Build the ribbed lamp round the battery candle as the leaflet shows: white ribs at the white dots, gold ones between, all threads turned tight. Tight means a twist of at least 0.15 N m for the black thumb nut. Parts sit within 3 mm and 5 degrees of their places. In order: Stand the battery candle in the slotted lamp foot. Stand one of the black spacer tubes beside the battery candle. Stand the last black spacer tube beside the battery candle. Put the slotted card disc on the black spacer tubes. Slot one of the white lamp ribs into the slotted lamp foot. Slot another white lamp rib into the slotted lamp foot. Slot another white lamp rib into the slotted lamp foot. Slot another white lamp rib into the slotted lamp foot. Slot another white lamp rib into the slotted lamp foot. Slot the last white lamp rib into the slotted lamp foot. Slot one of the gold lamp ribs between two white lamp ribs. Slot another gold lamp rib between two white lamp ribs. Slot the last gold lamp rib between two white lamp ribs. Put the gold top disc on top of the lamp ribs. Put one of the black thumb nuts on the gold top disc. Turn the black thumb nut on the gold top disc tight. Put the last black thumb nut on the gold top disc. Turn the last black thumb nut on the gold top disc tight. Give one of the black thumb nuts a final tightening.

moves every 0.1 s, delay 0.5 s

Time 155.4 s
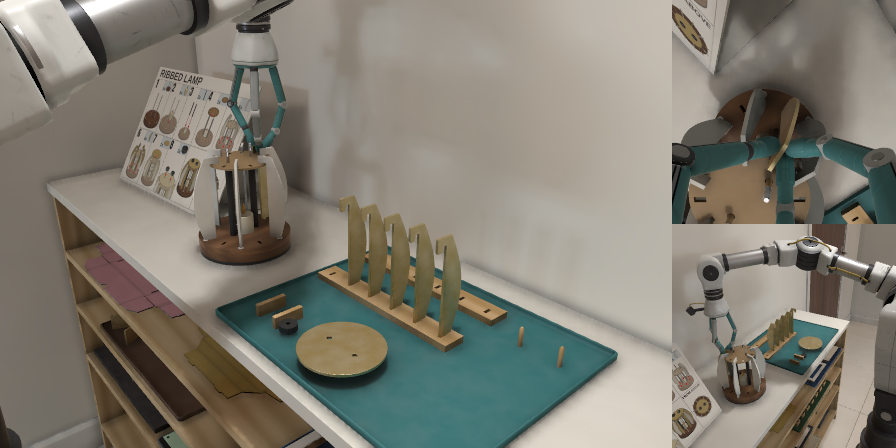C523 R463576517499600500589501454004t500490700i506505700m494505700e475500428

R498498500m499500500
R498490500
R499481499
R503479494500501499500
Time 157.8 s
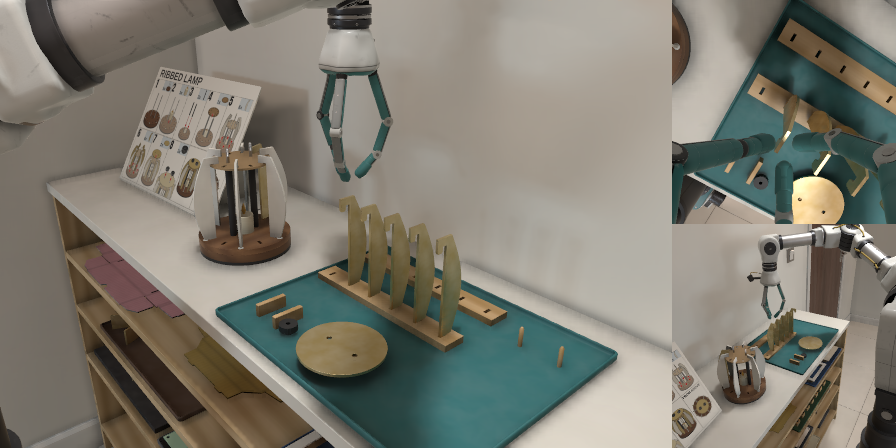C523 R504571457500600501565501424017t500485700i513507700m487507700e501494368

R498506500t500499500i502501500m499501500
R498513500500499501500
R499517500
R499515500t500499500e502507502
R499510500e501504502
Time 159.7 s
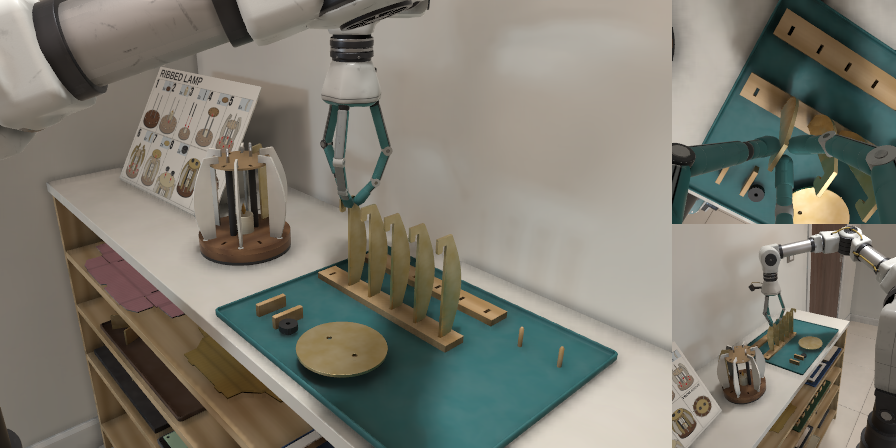C523 R504580457499600500565500424005t500490700i508505700m493505700e502497368

R498490500
R498481501t500513496
R497474502500501499500m514489493
R496471505500502499500
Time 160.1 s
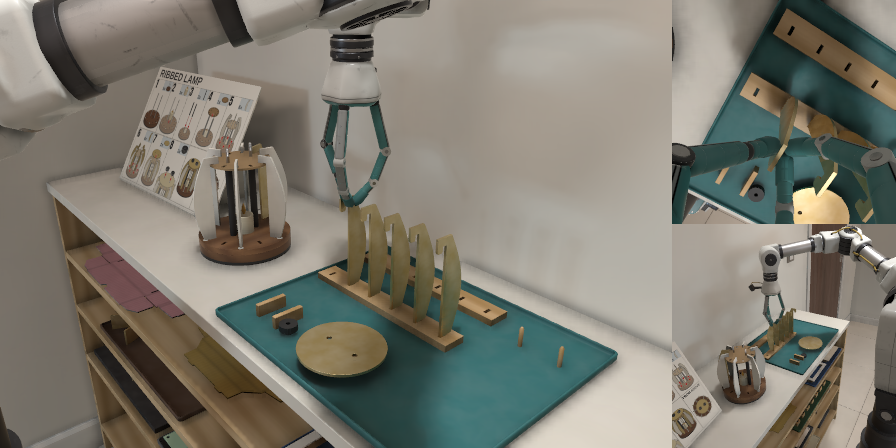C523 R504580457499600500565500424002t500491699i505504699m495504699e502497368

R490473514500506500500
R484477526499510500500
R474484542500516500500e489487540
R467491554500522499500
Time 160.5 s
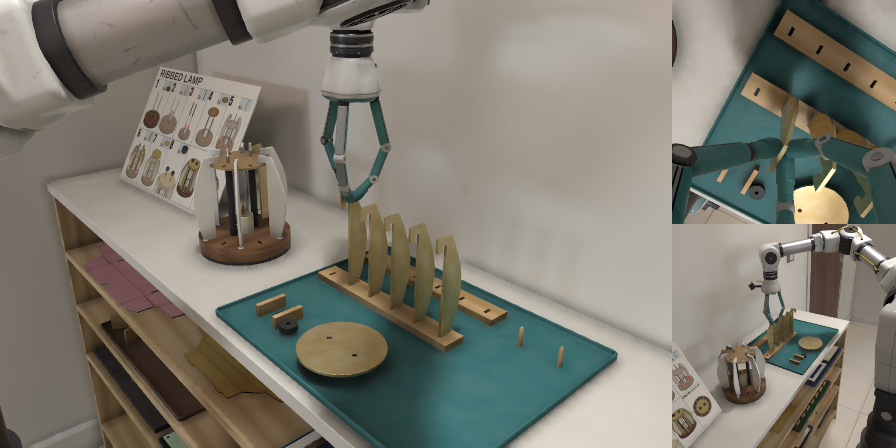C523 R504576457499600500565501424000t500492699i505504699m496504699e501495368

R462497562501526499500
R460501565501528499500t500513495i487489494m513488493
R460504565501527500500
R462504562501526500500
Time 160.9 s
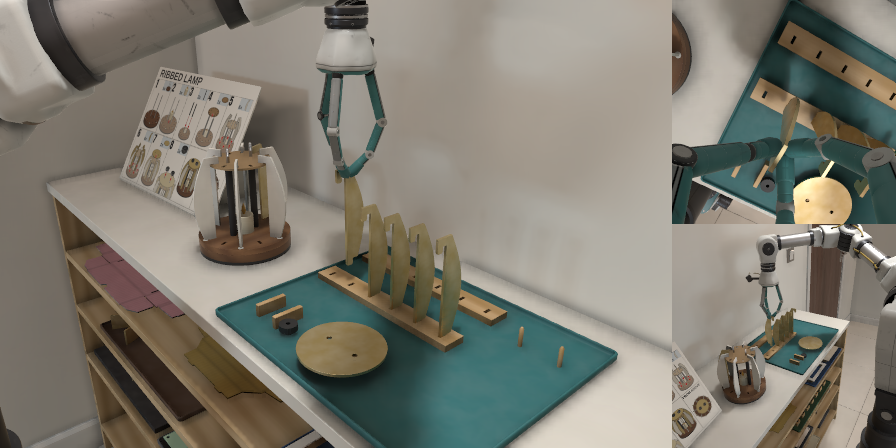C523 R501568463500600500559500419000t500492699i505504699m496504699e499491376

R467504553501521499500
R474505541501516499500e478504540
R482507526501510499500
R488509514
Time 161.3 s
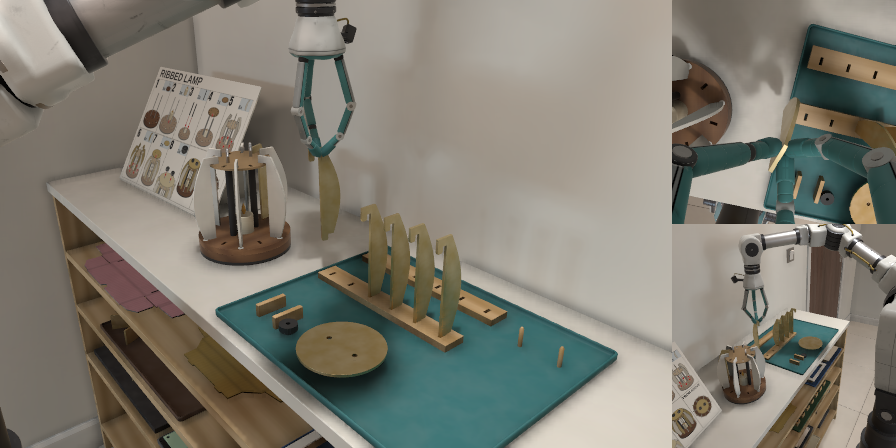C523 R489567484501600500532500405000t500492699i505504699m495504699e491489397

R493507505501502500500
R496503501501501500500i488489494
R498500500
hold
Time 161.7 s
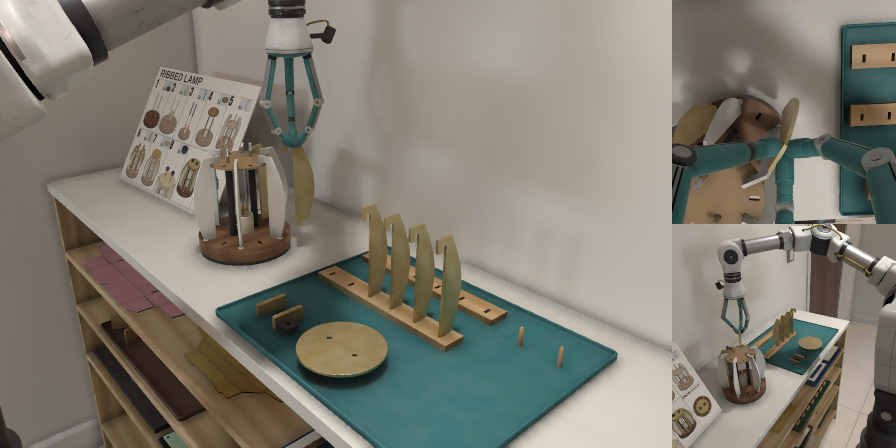C523 R478569501501600500508500400000t500492699i504503699m495503699e483490412

Ri486491493m515491493
hold
R494499501
R487499502
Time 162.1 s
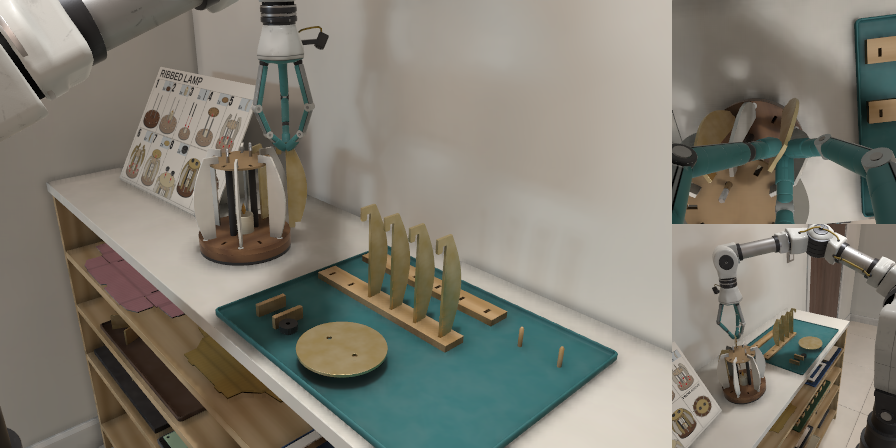C523 R476572503501600501505501400000t500492699i505503699m495503699e483491413

R482499503
R481499503
R485499503
R491500502
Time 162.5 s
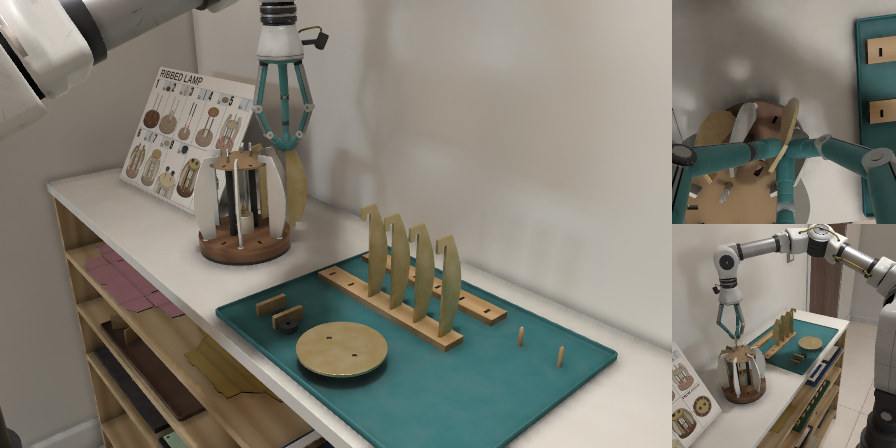C523 R476572503501600501505501400000t500492699i504504699m496504699e483491413

R495502501
R498505500
R498506500
hold
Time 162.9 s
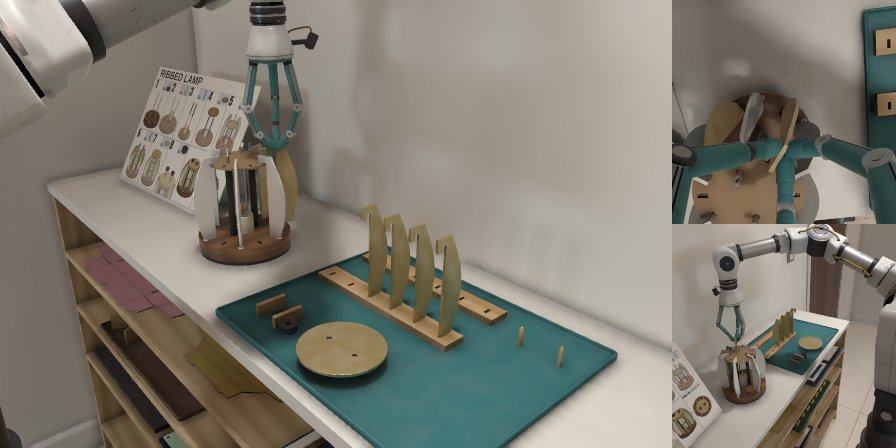C523 R471572504501600501505501400000t500492699i504504699m496504699e481490415

R499502500i486490493m515489493
hold
hold
R499501499
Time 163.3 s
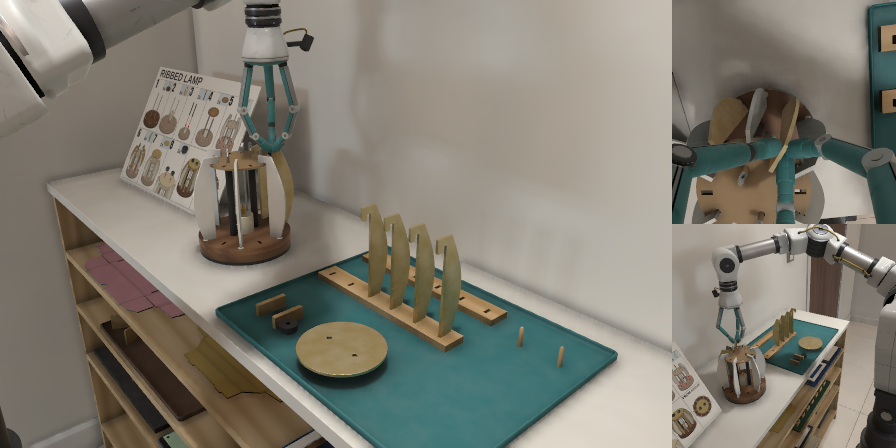C523 R470573504501600501505501400000t500492699i504504699m496504699e481491415

hold
R499501499
hold
hold
R498497500
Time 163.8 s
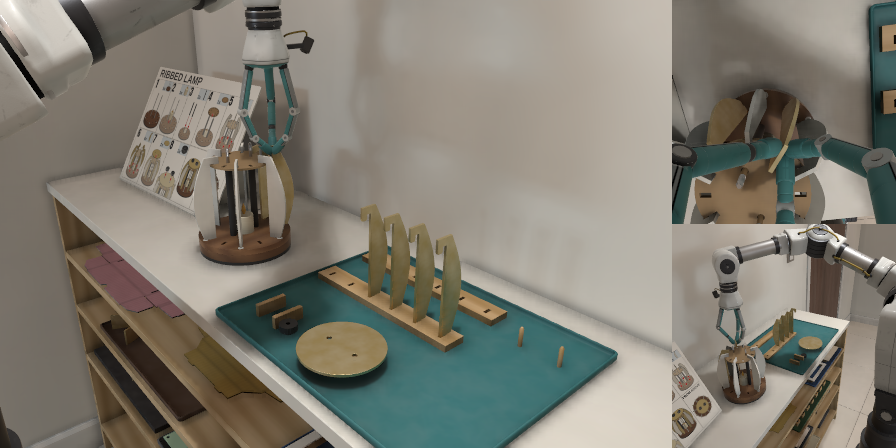C523 R470573504501600501505501400000t500492699i504504699m496504699e482491415

R498494500
R498493500
hold
hold
hold
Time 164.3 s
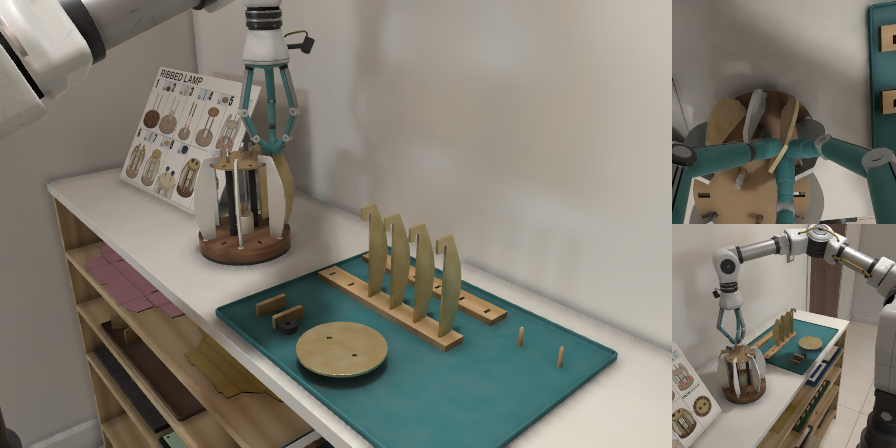C523 R470573504501600501505501400000t500492699i504504699m496504699e482491415

hold
R499499500500500501500
hold
R499502500
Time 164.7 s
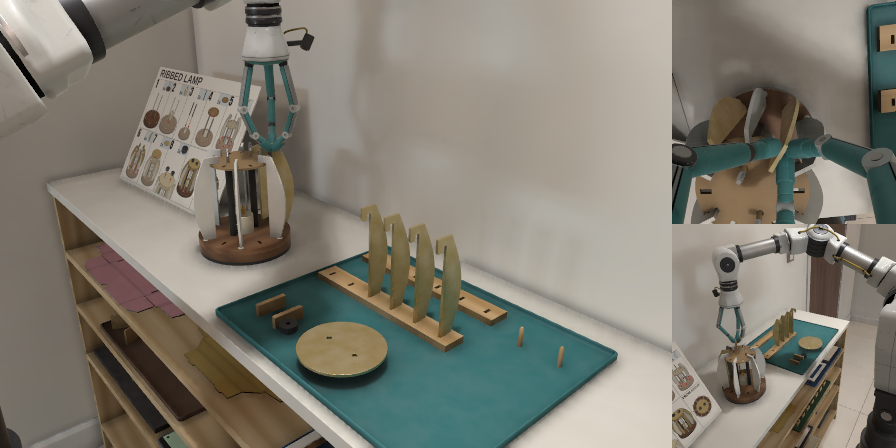C523 R470572504501600501505501400000t500492699i504504699m496504699e481490415

R499505500
R499506500
R499505500
hold
hold
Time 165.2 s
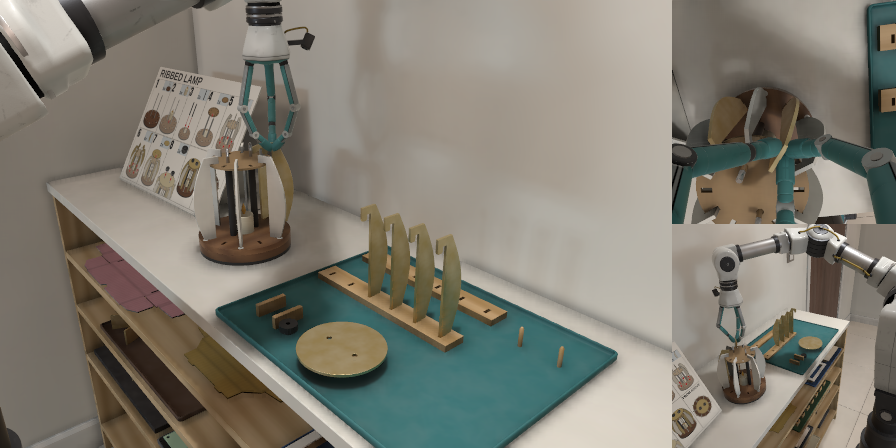C523 R470572504500600501505501400000t500492699i504504699m496504699e482491415

hold
hold
R497500500
R497502500
